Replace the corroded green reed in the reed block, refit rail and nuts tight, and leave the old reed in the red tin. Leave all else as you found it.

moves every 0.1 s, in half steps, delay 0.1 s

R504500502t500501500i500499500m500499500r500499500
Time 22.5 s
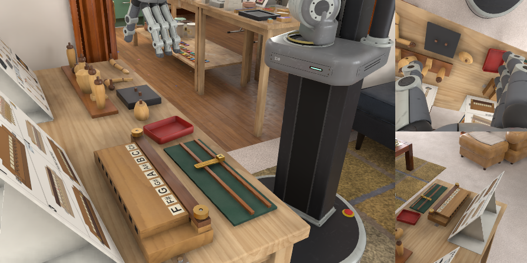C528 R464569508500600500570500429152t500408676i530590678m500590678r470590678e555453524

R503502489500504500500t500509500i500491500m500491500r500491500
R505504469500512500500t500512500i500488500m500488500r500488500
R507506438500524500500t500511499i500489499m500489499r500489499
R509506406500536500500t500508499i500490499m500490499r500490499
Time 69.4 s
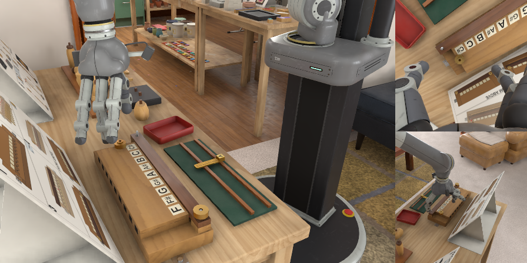C528 R455591429511599491481493402128t500422676i530624657m500573678r470624657e513484508

R504508507482598478500t500507500m500487500
R504506507478600483500t500507500m500488500
R506508506476600487500t500507500m500488500
R508506505473598490500t500508499m500488500
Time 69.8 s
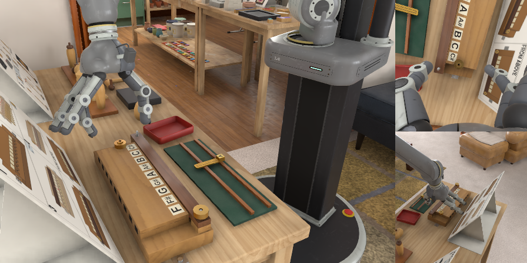C528 R455593430510594468417490445105t500430676i530624657m500558678r470624657e514481516

R508506505472594496500t500509500m500488497
R508506502473586502500t500510500m500488492
R510506501477580504500t500510500m500487485
R510506501481572507500t500510500m500488486
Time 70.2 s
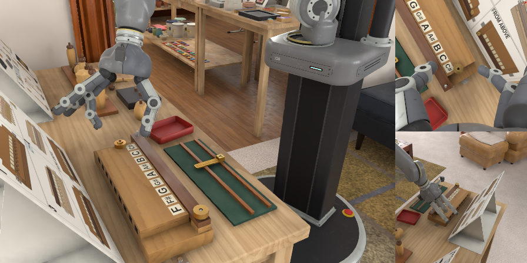C528 R456595430484586452402489514079t500440676i530624657m500542672r470624657e523471522

R510504501485560509500t500509500m500490491
R510504501486554508500t500510495m500497496
R507508500488552507500t500512490m500497499
R505514501492544510500t500512486
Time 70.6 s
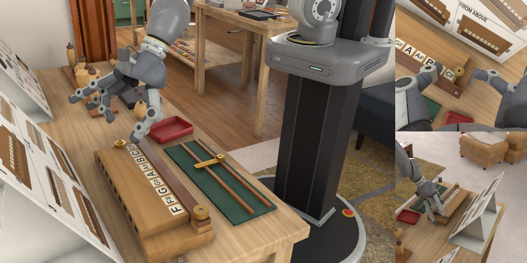C528 R456596430460580455417489554058t500450675i530624657m500531661r470624657e533465513

R505516501495532510500t500514486e510520415
R504510502499516505500t500508494m500498499e495522442
R503506505t500499503i500497503m500495498r500497503e488520461
Rt500495503i500501500m500500499r500501500e485520467
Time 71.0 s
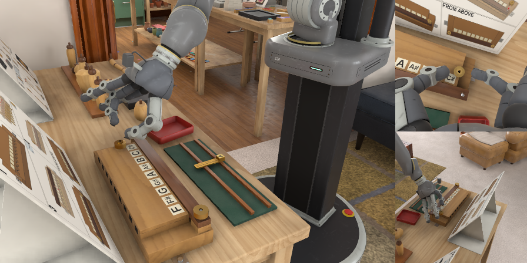C528 R456598430446576463433488574039t500466660i530624657m500529660r470624657e538465502

R504504502500500500500t500500497m500501501
Rt500503495i500501499
R502504503t500504497
Rt500503499
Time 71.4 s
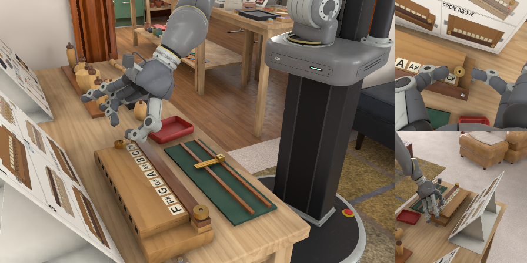C528 R456598429446576463433488574040t500465659i530624658m500529660r470624658e538465501

R502504503
Ri500502498
hold
hold
R503516505
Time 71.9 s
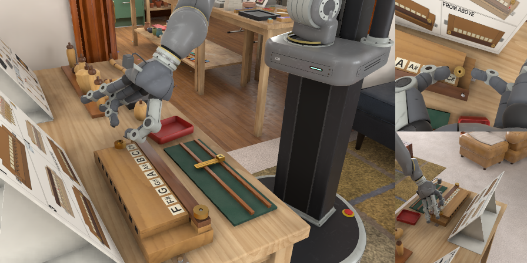C528 R456599429446576463433488574038t500467658i530623659m500529660r470624658e537465501

R501528506
R500530504
R500524504
R502522503
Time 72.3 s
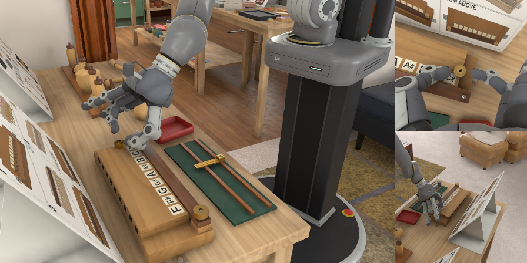C528 R456603430446576463433488573038t500467658i530623659m500529660r470624658e534467501

R502522503
R502514503
hold
hold
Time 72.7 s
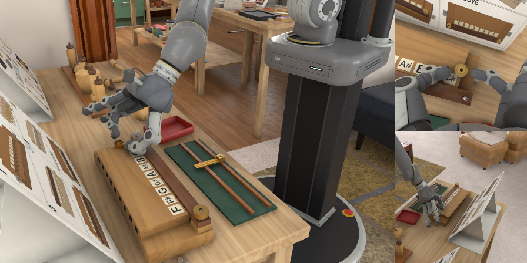C528 R456606429446575463433488574038t500468658i530623659m500529660r470624658e531470501

Rt500508500i500502498m500491500
Rt500512500m500488500
Rm500488499
Rt500509500m500494499
Rt500496500i500502498m500498499
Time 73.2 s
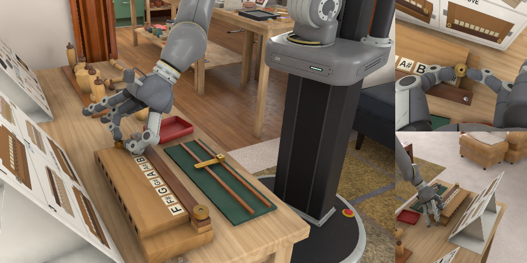C528 R456606429446576463433488573019t500477658i530622659m500520660r470624658e531470501

Rt500497499i500500499m500495497r500498501
Ri500498502r500496503
Rt500501499i500498502m500494498r500496503
R504496502i500499501r500499501
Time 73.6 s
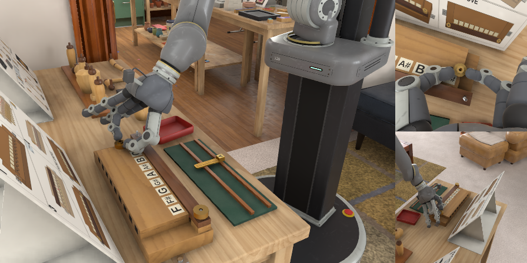C528 R456607430446576463433488574019t500475657i530619662m500518660r470619662e531470501

R504482502t500503499i500498501m500494498r500501500
R502470503t500504499i500496503m500493498r500499500
R503466505i500495504m500494498r500496503
R502472503505488497500t500503499i500492505m500495498r500493505
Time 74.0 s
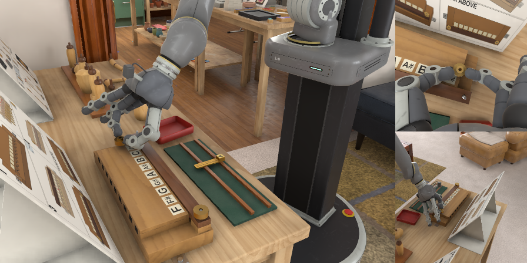C528 R456603430446576463433488573019t500475657i530616664m500517660r470615665e534467501

R500482500514466489500i500495503r500493504
R499492498524446486500r500497502
R498498497531432486500t500504499i500494503m500494497r500496502
R499502494534424487500t500505498i500492505m500493496r500494504
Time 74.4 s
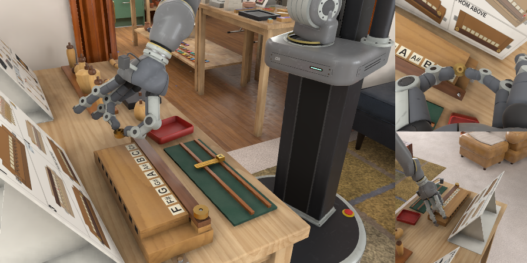C528 R456598429460583460417486554018t500475658i530609669m500517661r470608670e536465504

R500502493541416491500i500492505m500492496
R500502493546412498500t500506497i500492504m500491495r500495503
R505502490546412507500i500495502m500490494r500498501
R507502489544410515500i500496501
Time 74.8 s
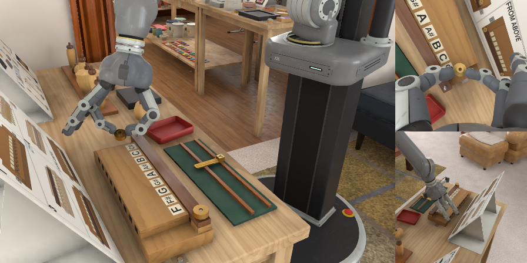C528 R456599427488595472402484490018t500475658i530600674m500517661r470602673e530470499

R507502489540410525500t500507497i500497501m500489494r500499500
R507502489535410530500r500498501
R510504489532410537500e505522455
R510506489525412541500r500497501
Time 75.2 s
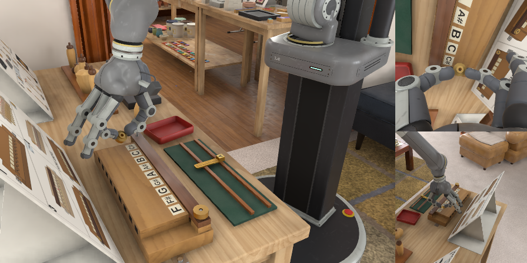C528 R457599425483598493436483425018t500476658i530596676m500517661r470600674e532473490

R509504492515412545500
R509504495508416544500
R510502497503436533500r500497501
R511504498499458522500
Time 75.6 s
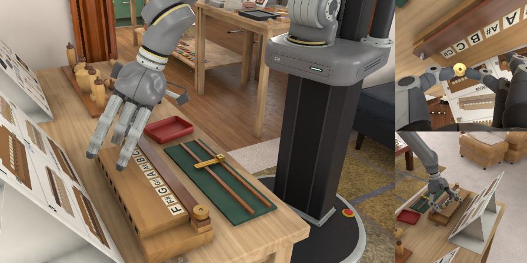C528 R458600423458590485503485401018t500476658i530595676m500517661r470597675e541468488

R509506499497468518500
R510508501498470515500t500506497m500490495
R510508501498468515500t500504499m500494498
R507508503496468516500i500503499r500503499
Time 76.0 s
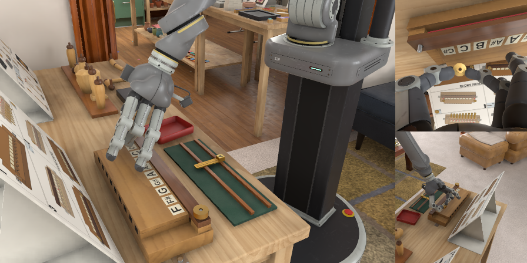C528 R459600422452583471533486407018t500476658i530595676m500517661r470595676e549467483

R505506501492466519500i500505498m500494497r500505498
R504506502494476513500i500505498r500506497
R500508504t500504498m500493496r500503498
Rt500503498
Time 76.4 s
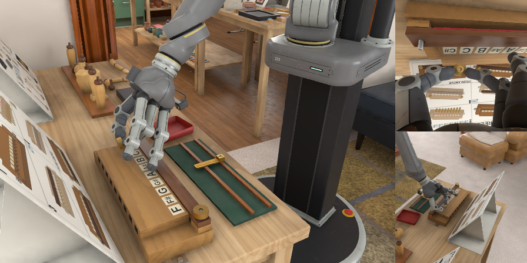C528 R459601421452576456555488418018t500476658i530599674m500517661r470599674e556470473

Ri500501499r500501499
Ri500501499m500494497r500502499
Ri500502499
hold
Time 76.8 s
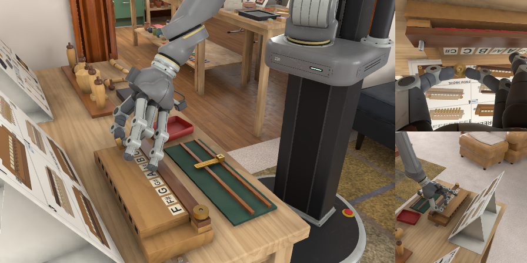C528 R459601421452576456555488418018t500476658i530601673m500517661r470601673e555470473

hold
hold
R507504500
hold
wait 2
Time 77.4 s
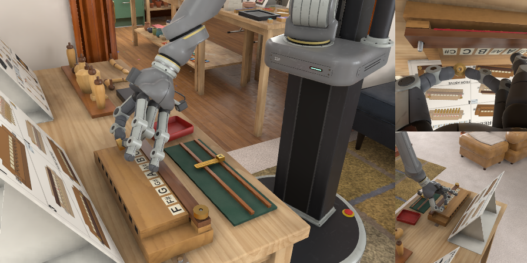C528 R459602421452576456555488418018t500476658i530603673m500517661r470602672e556471473

R504508502
R504512502
R505514501
R505512501
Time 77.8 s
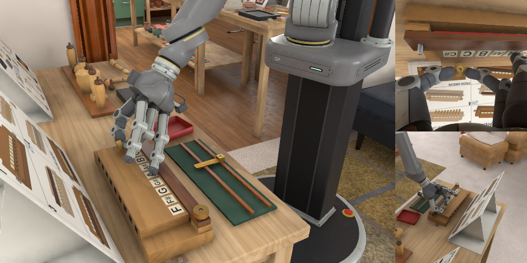C528 R459603421452576456555488418018t500476658i530603673m500517661r470602672e555471472

R504508502
R504506502m500493496
Rt500504498i500497501m500492496r500498501
R505504501501500502500t500505498i500495502m500491495r500496502
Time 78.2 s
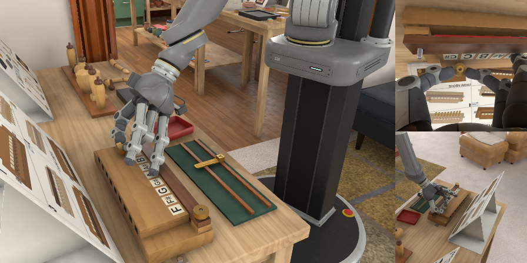C528 R459604421452576456555487418018t500476658i530603672m500517661r470602672e555472471

Rt500506498i500493503m500490495r500495503
Rt500506497i500493504m500489494r500495503
Rt500505498i500496502m500491496r500498501
Rt500502499i500499501m500497498r500501499
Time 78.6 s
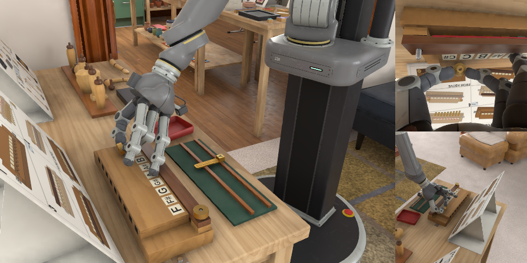C528 R459604421452576455555487418018t500476658i530602673m500517661r470597675e555472471

Rt500499500i500501500m500501500r500503498
Rt500497500m500502500
Rt500496500m500504500
Rt500495500i500501499m500505500
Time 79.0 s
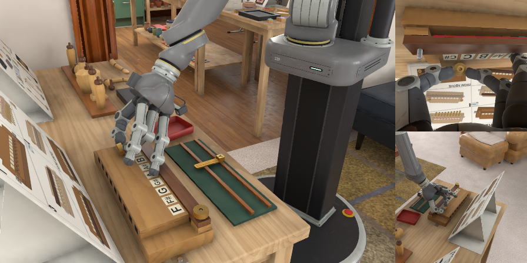C528 R459604421452576456555487418021t500474658i530603672m500518661r470599674e555472471

Rt500492500i500506496m500511499r500512493
Rt500496500i500508495r500518489
Ri500515490r500519488
Ri500517488m500502500r500513490
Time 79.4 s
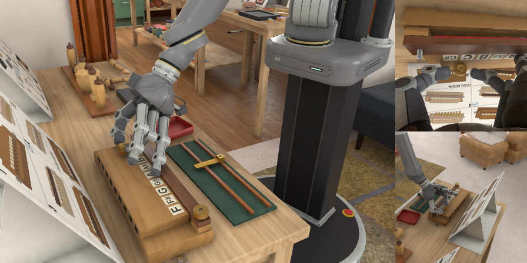C528 R459604421452576456555487418037t500468658i530610668m500529660r470613666e555473470

Ri500515488r500508494
Ri500507494
Ri500501499r500503498
hold
hold
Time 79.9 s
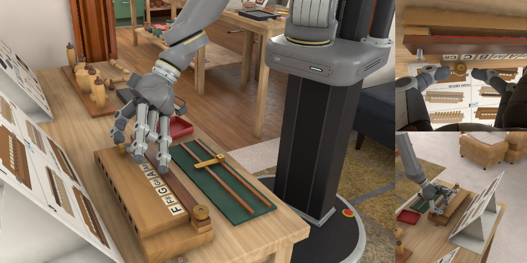C528 R459604421451576456555488418038t500468658i530625657m500530660r470624658e555473470

Re466514502
Re454508516
Re450508521
R504500502e451510520
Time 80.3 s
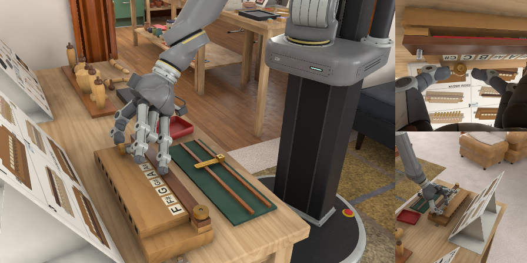C528 R459604421451576456555488417038t500468658i530624657m500530660r470625657e553472473

Re451512520
Re452514517
Re454514516
Re453516514
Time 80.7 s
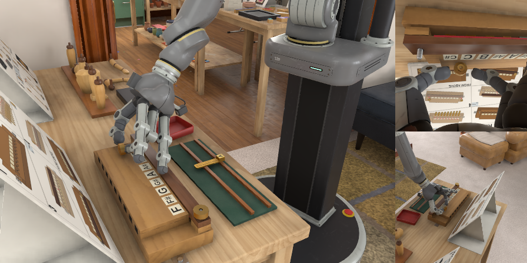C528 R459604421451575456555488418038t500468658i530624657m500530660r470625657e548470479

Re456518512
Re458520511
Re458520511
Re460520508
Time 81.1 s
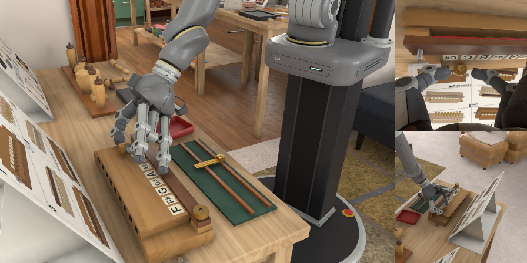C528 R459604421451576456555488418038t500468658i530624657m500530660r470625657e544469484

R503498501e462520507
R503488501e473514505
R501474502501500497500
R503474501508500486500
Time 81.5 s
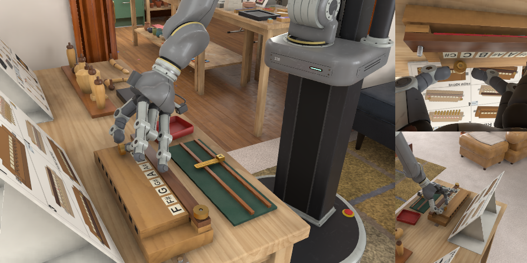C528 R459602421452576456555488418038t500468658i530624657m500530660r470625657e541468489

R500480500517502474500
R496486500521502469500
R496490500521502464500
R497492499522502463500
